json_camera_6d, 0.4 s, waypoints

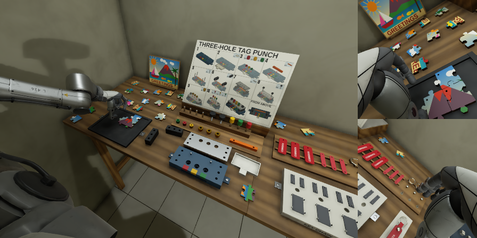R 577 186 293, 0 74 67, 34 -63 70, 104, tips 9 -10 133, 25 112 135, 7 113 135, -11 113 131. L -281 -29 772, 9 75 65, -39 63 -67, 30, tips 14 -18 122, 16 -83 124, 7 -47 80, -11 -43 71. Base. Head 28 42. Camera 1384, 0 -74 -67
{"right": {"position": [0.577, 0.186, 0.293], "rotation": [-0.942, -0.223, 0.252, 0.336, -0.631, 0.700], "gripper": 0.104, "thumb": [0.009, -0.010, 0.133], "index": [0.025, 0.112, 0.135], "middle": [0.007, 0.113, 0.135], "ring": [-0.011, 0.113, 0.131]}, "left": {"position": [-0.281, -0.029, 0.772], "rotation": [0.914, 0.195, -0.355, -0.394, 0.628, -0.671], "gripper": 0.030, "thumb": [0.014, -0.018, 0.122], "index": [0.016, -0.083, 0.124], "middle": [0.007, -0.047, 0.080], "ring": [-0.011, -0.043, 0.071]}, "base": [0.000, 0.000, 0.000], "head": [0.484, 0.729]}

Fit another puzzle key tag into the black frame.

{"right": {"position": [0.577, 0.185, 0.294], "rotation": [-0.942, -0.224, 0.251, 0.336, -0.630, 0.700], "gripper": 0.104, "thumb": [0.009, -0.010, 0.133], "index": [0.025, 0.112, 0.135], "middle": [0.007, 0.113, 0.135], "ring": [-0.011, 0.113, 0.131]}, "left": {"position": [-0.216, -0.120, 0.885], "rotation": [0.998, 0.038, -0.046, -0.060, 0.664, -0.745], "gripper": 0.031, "thumb": [0.014, -0.018, 0.122], "index": [0.016, -0.083, 0.124], "middle": [0.007, -0.047, 0.079], "ring": [-0.011, -0.044, 0.071]}, "base": [0.000, 0.000, 0.000], "head": [0.484, 0.729]}
